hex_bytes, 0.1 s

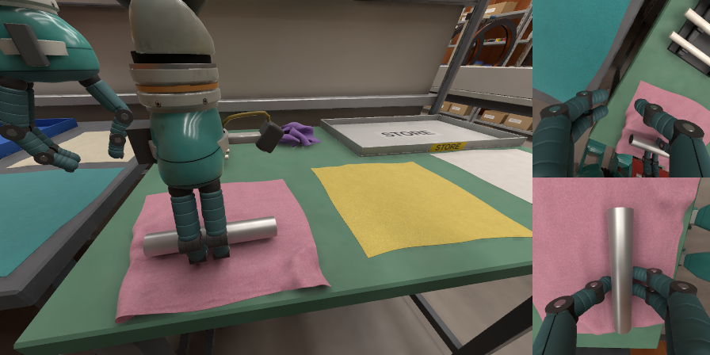R -67 177 162, 0 100 0, 24 0 -97, 21, tips 0 -19 145, 12 20 147, -12 19 146. L -237 106 239, 1 100 -2, 82 0 57, 32, tips 0 25 146, 12 -24 147, -12 -24 147. Base. Head -9 31. Camera 201, 0 52 85, 100 0 0

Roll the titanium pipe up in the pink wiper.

8007E780180180080CF328008008008008008008008008007C37EA80680780A728BE6800800800800800800800800800800800800800800
